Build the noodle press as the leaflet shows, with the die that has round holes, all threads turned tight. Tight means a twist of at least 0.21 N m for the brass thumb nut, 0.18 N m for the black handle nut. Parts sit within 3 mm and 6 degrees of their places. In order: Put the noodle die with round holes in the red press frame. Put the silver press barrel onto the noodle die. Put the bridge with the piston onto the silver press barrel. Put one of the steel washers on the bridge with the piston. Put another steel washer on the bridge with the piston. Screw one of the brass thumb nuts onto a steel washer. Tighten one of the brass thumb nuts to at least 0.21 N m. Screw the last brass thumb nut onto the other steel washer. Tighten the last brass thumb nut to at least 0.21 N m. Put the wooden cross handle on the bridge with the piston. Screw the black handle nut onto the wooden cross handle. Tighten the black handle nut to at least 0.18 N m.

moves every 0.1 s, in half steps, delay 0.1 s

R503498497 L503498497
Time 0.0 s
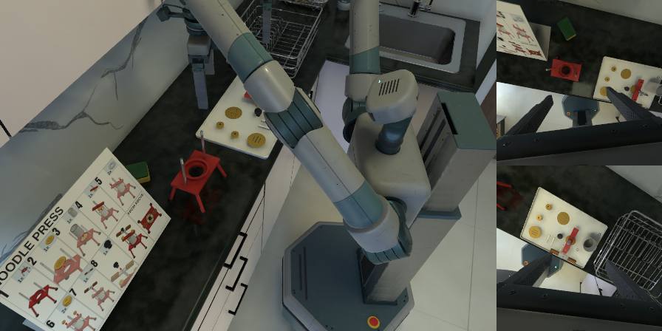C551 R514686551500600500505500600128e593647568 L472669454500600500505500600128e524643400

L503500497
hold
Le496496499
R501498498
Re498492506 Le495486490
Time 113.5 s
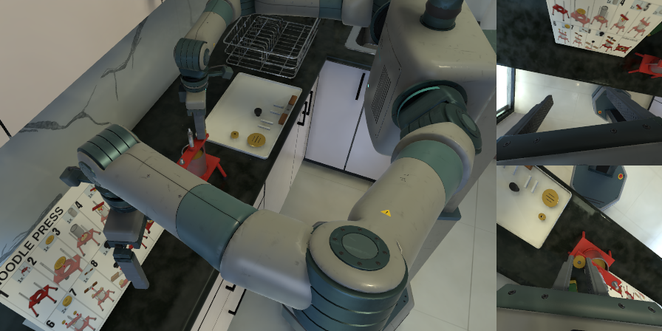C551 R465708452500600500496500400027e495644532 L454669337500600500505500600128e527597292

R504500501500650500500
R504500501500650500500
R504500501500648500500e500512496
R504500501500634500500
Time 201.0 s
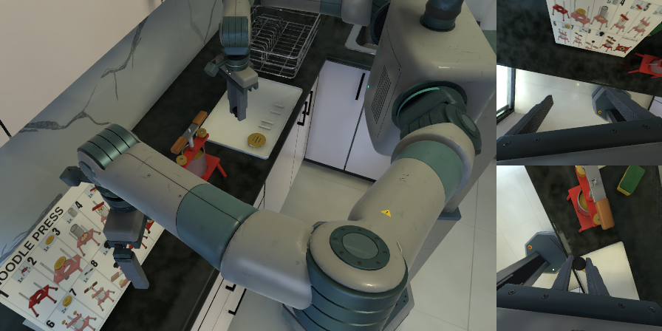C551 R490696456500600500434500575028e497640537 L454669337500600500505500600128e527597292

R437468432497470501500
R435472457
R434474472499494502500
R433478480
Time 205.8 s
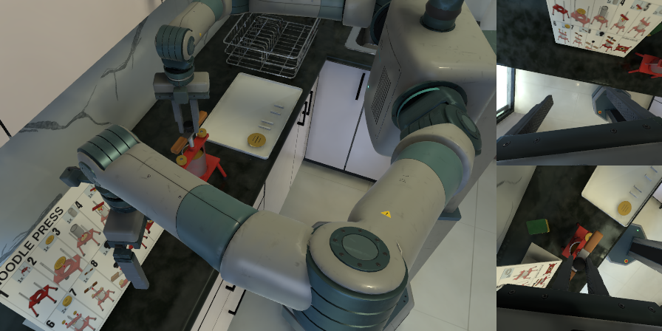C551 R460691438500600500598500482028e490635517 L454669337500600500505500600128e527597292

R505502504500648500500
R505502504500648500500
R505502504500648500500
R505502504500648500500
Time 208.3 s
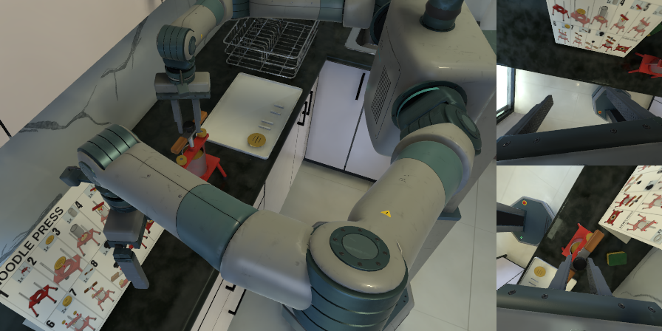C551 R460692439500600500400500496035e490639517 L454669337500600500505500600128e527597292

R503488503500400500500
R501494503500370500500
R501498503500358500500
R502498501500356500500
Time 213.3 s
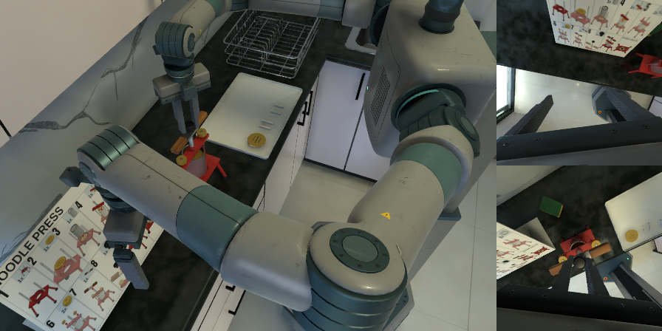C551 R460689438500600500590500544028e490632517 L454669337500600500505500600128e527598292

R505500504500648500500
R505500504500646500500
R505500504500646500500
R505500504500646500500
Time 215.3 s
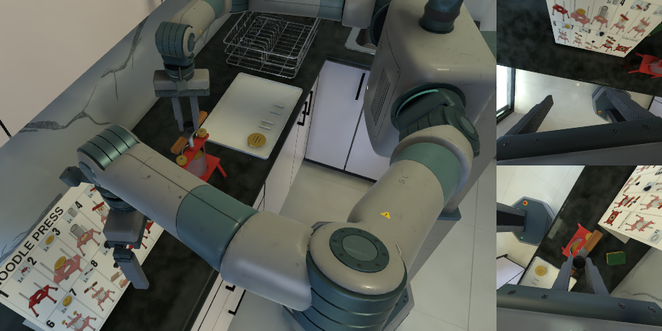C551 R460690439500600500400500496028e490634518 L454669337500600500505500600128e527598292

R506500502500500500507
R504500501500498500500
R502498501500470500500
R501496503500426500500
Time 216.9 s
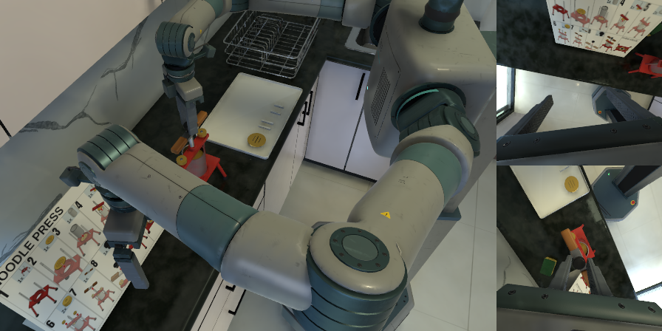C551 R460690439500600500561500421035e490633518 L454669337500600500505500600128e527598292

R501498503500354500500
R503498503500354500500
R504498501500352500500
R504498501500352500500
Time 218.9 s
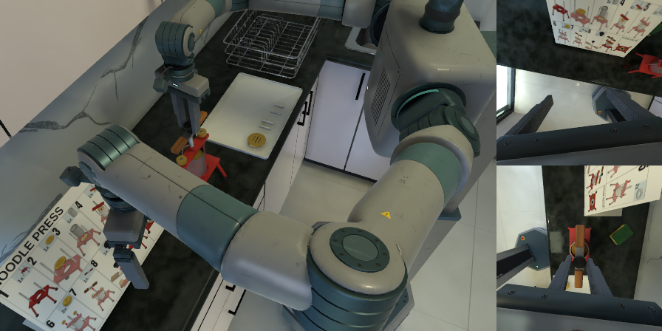C551 R460690439500600500415500552035e490632518 L454669337500600500505500600128e527598292

hold
hold
hold
R504498501500502500500
R504498501500536500500
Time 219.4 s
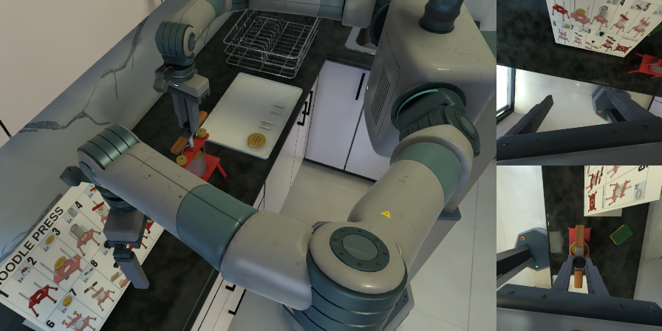C551 R460690439500600500415500552028e490632518 L454669337500600500505500600128e527598292

R504498501500582500500
R504498501500622500500
R504498501500640500500
R504498501500646500500
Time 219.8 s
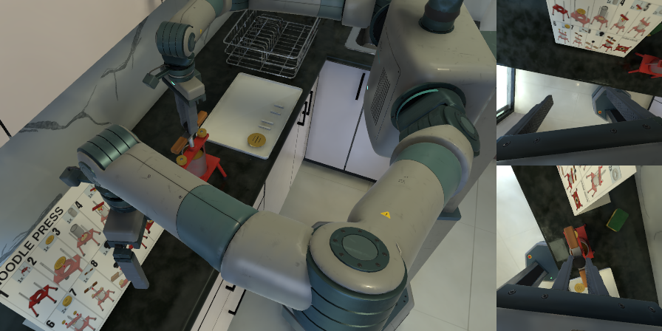C551 R460690439500600500446500584028e490633518 L454669337500600500505500600128e527598292

R501498503500646500500
R501498503500646500500
R503498503500646500500
R503498503500648500500
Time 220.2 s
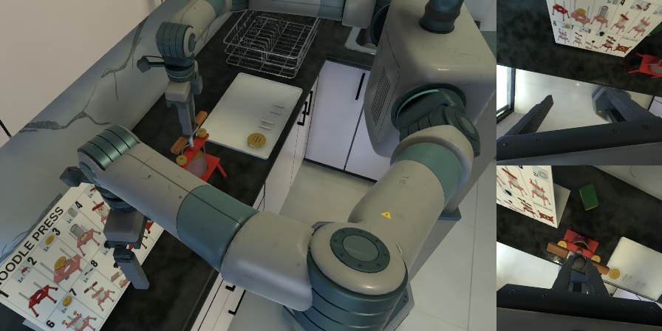C551 R460690438500600500525500597028e490633518 L454669337500600500505500600128e527598292

R503498503500648500500
R502498505500648500500
R502498505500646500500
R502498505500646500500
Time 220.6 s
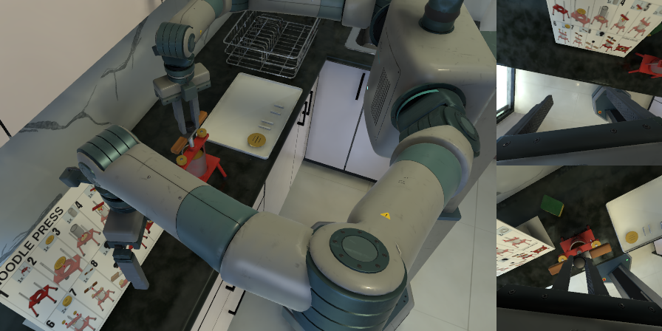C551 R460690438500600500593500537028e490633517 L454669337500600500505500600128e527598292

R504498506500646500500
R504498506500648500500
R504498506500648500500
R504498506500648500500
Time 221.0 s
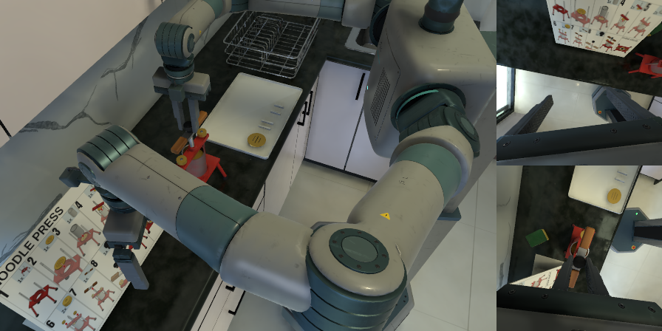C551 R459690438500600500594500465028e490633517 L454669337500600500505500600128e527598292

R507498505500646500500
R507498505500646500500e499496497
R507498505500646500500
R507498505500648500500
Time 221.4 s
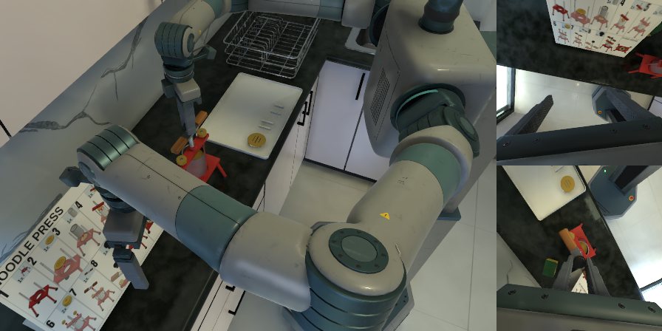C551 R459690438500600500537500407028e490633517 L454669337500600500505500600128e527598292

R507498505500648500500
R507498503500648500500
R507498503498646499500
R507498503498646499500
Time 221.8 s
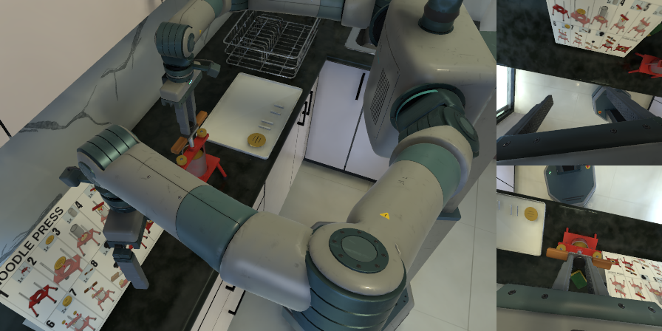C551 R459690439500600500456500410028e490633518 L454669337500600500505500600128e527598292

R506498502498646499500
R506498502498646499500
R506498502498622499500
R506498500498578499500
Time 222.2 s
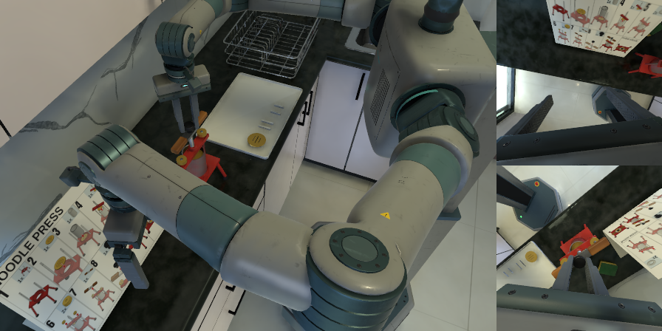C551 R460690439500600500402500480028e490633518 L454669337500600500505500600128e527598292

hold
hold
hold
hold
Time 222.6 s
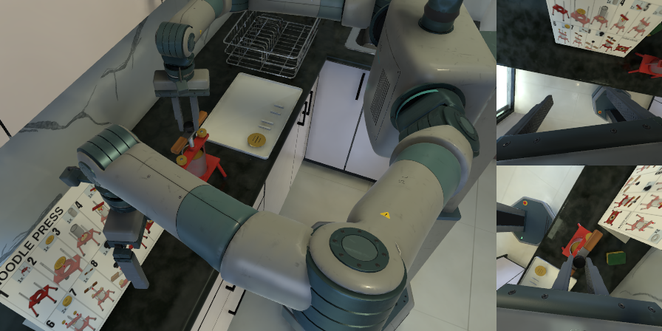C551 R460690439500600500400500496028e490633518 L454669337500600500505500600128e527598292

R504498501500500500510
R504498501500498500507
R504498501
hold
R504500501500492500500
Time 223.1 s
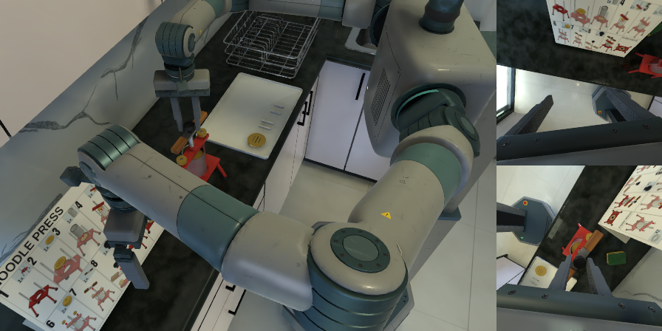C551 R460690438500600500400500495035e490633518 L454669337500600500505500600128e527598292

R503498503500454500500
R503496503500410500500
R504496501500374500500
R504496501498358499500
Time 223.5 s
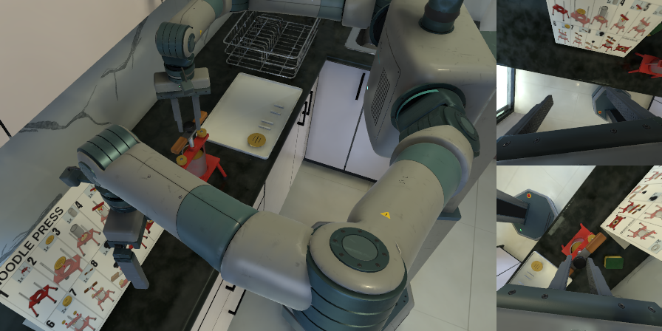C551 R460690439500600500403500475035e490633518 L454669337500600500505500600128e527598292

R502498501498354499500
R501498503500354500500
R501498503499354502500
R503498503499354502500
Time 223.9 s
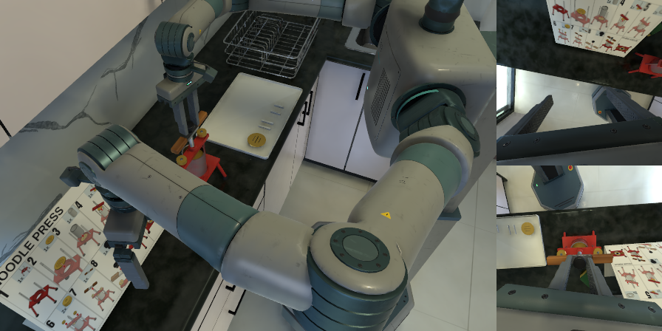C551 R460690439501600500460500408035e490633517 L454669337500600500505500600128e527598292

R504498501500352500500
R504498501500352500500
R504498501500352500500
R503498503500354500500
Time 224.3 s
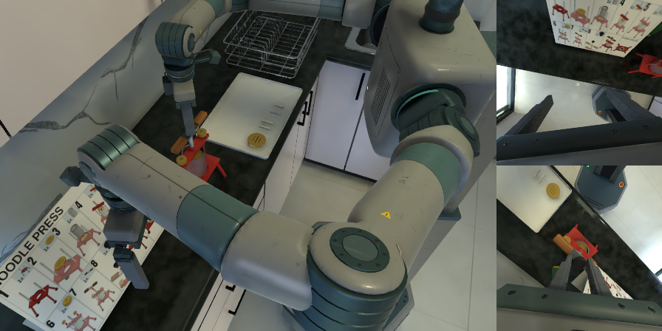C551 R460690439500600501532500405035e490633517 L454669337500600500505500600128e527598292

R503498503500354500500
R501498503500354500500
R502498501500354500500
R502498501500354500500
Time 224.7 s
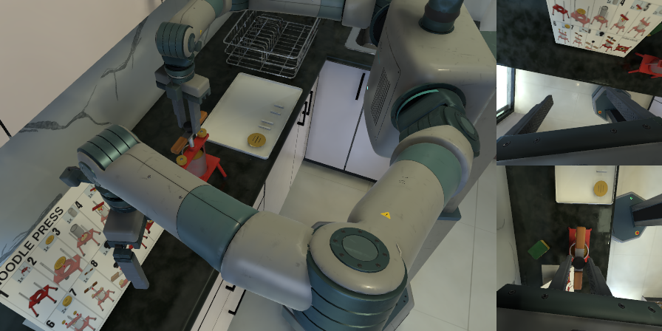C551 R460690439500600501592500460035e490633517 L454669337500600500505500600128e527598292

R504498501500354500500
R503498503500352500500
R503498503500352500500
R503498503500352500500
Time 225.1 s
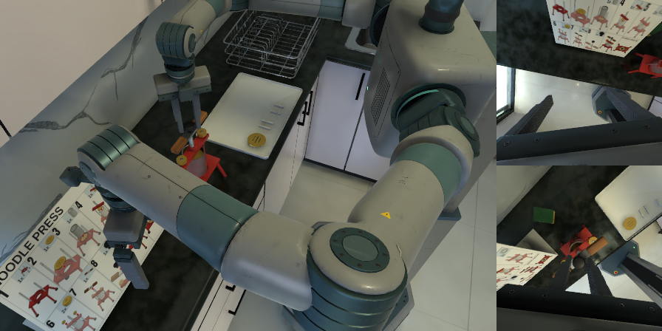C551 R460690439500600501586500550035e490632518 L454669337500600500505500600128e527598292

R504498501500354500500
R502498501500354500500
R502498501500354500500
R501498503500354500500
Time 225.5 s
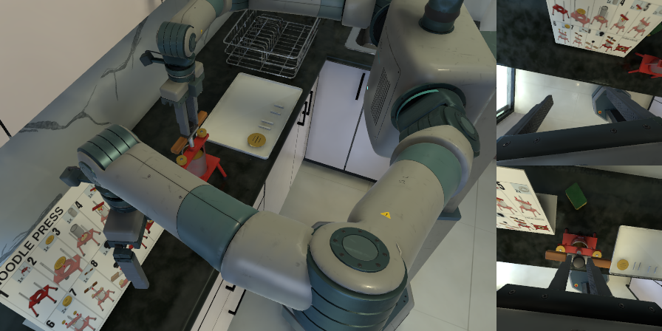C551 R460690438500600500521500598035e490632518 L454669337500600500505500600128e527598292

R503498503500354500500
R503498503500354500500
R504498501500354500500
R504498501500386500500
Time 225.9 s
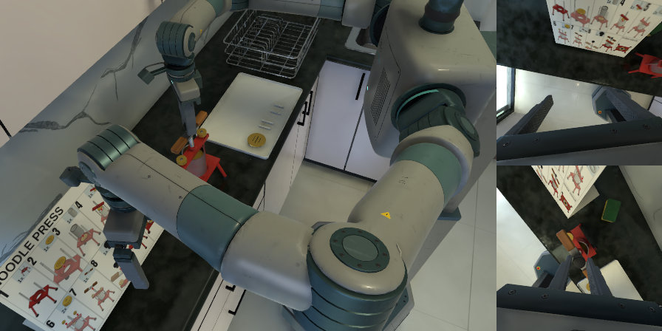C551 R460690439500600500451500587035e490632518 L454669337500600500505500600128e527598292

R504498501500432500500
R503498503500472500500
hold
hold
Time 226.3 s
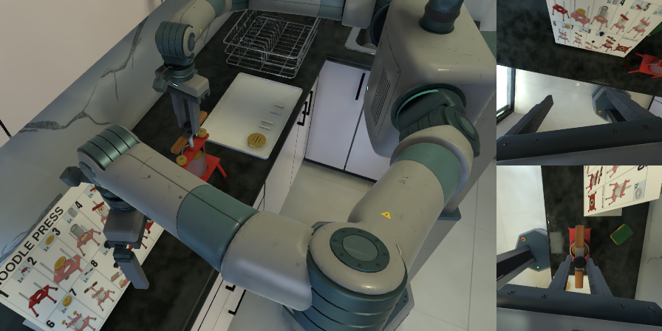C551 R460690438500600500415501552035e490632518 L454669337500600500505500600128e527598292

hold
R502498501499500502465
hold
R504498501
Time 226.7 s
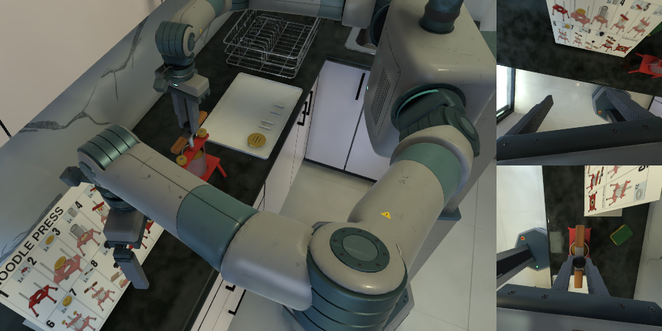C551 R460690439500600499414500552028e490632518 L454669337500600500505500600128e527598292

hold
R504498501500514500500
R504498501500556500500
R504498501500600500500
R504498501500630500500
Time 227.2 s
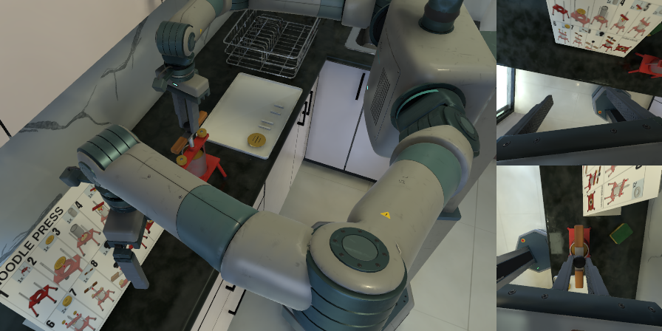C551 R460690439500600499419500559028e490632518 L454669337500600500505500600128e527598292

R504498501500642500500
R501498503500646500500
R501498503500648500500
R501498503500648500500
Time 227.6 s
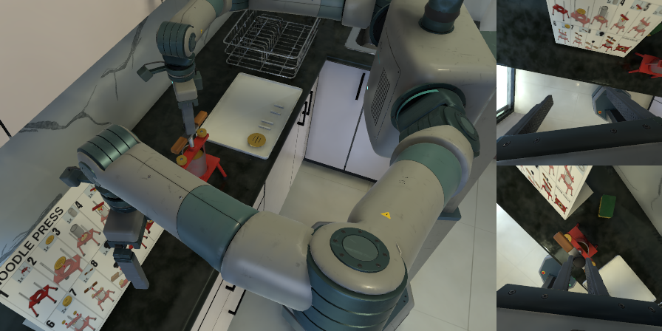C551 R460690438500600500492500600028e490633518 L454669337500600500505500600128e527598292

R503498503500648500500
R503498503500646500500
R503498503500646500500
R502498505500646500500
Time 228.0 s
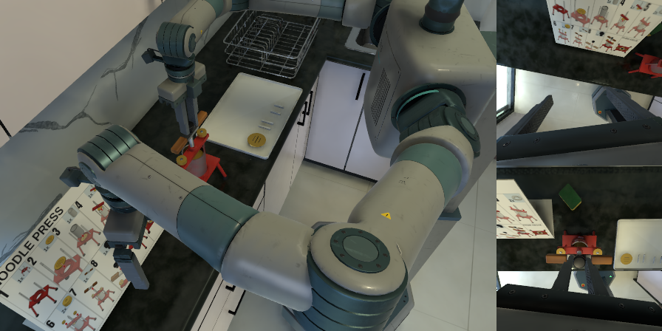C551 R460690438500600500569500573028e490633517 L454669337500600500505500600128e527598292

R502498505500648500500
R504498506500648500500
R504498506500648500500
R504498506500646500500
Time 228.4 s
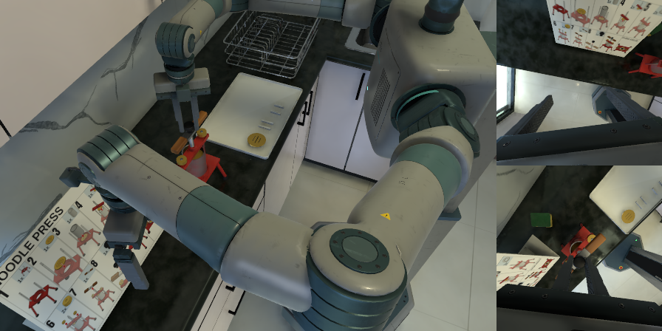C551 R460690438500600500600500498028e490633517 L454669337500600500505500600128e527598292

R504498506500646500500
R505498504500648500500
R507498505500648500500
R507498505500648500500
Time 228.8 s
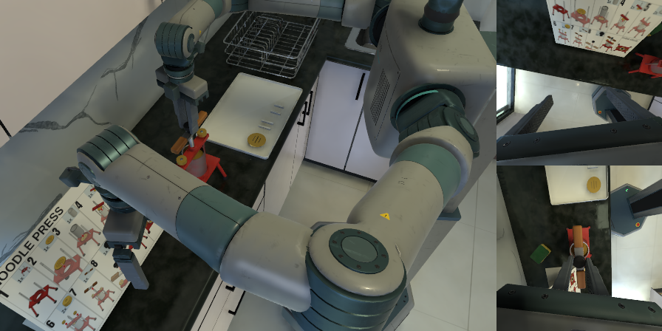C551 R459690438500600500565500424028e490633517 L454669337500600500505500600128e527598292

R507498505500646500500
R507498505498646499500
R507498503498646499500
R507498503498648499500e499496497
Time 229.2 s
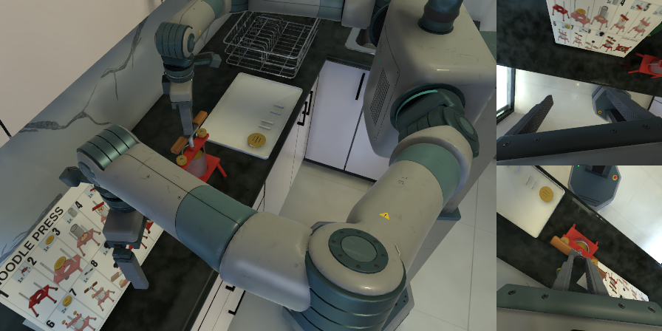C551 R459690438500600500498500400028e490634518 L454669337500600500505500600128e527598292

R507498503498648499500e500498500
R507498503498646499500
R506498502498646499500
R506498502498642499500
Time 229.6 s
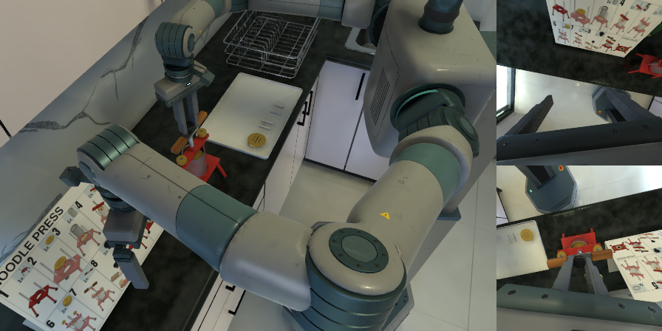C551 R459690439500600500425500434028e490633518 L454669337500600500505500600128e527598292

R506498500498606499500
hold
hold
hold
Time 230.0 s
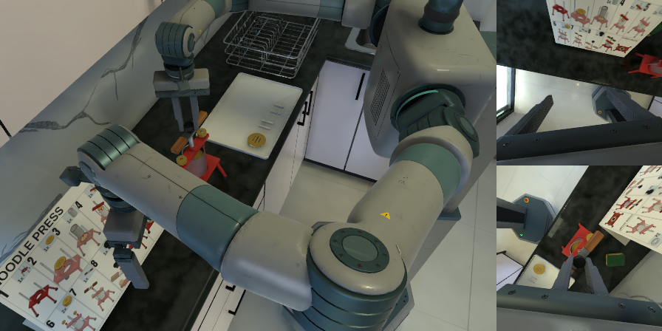C551 R460690439500600500400500495028e490633518 L454669337500600500505500600128e527598292

hold
R504498501500500500500
hold
R504498501500500500510
R504498501500500500507
hold
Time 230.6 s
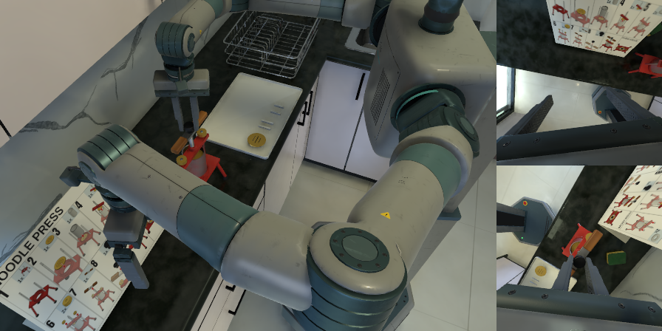C551 R460690439500600500400500496038e490633518 L454669337500600500505500600128e527598292

hold
R504498501500478500500
R504498501500434500500
R504496501500392500500
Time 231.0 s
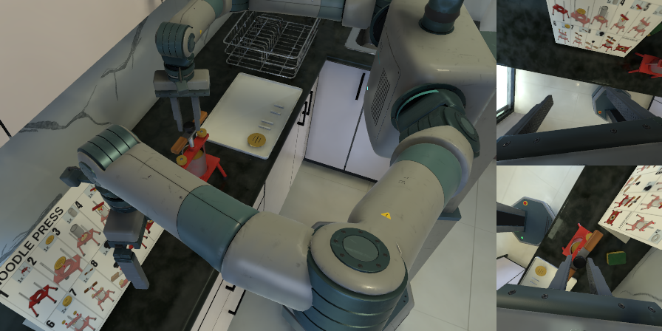C551 R460690439500600500400500494035e490633518 L454669337500600500505500600128e527598292

R503496503500364500500
R503496503498356499500
R503498503498352499500
R502498501498352499500
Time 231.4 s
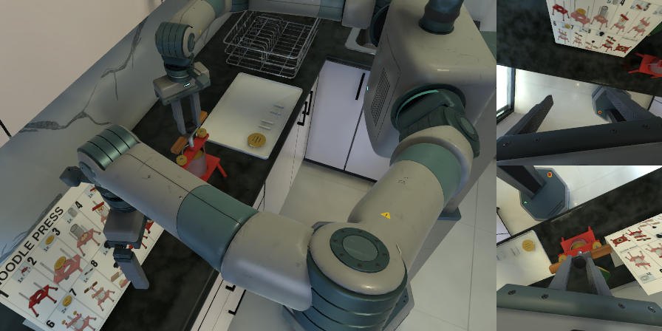C551 R460690439501600500433501426035e490633518 L454669337500600500505500600128e527598292

R502500501499352502500
R504498501499352502500
R503498503499352502500
R503498503500352500500
